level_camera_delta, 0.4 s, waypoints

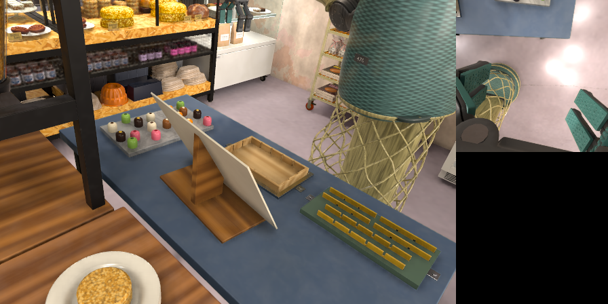R 49 293 1279, 0 100 0, -50 0 86, 112. Camera 586, 5 54 84, 100 -10 0

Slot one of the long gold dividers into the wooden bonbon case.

R524500361500475500500
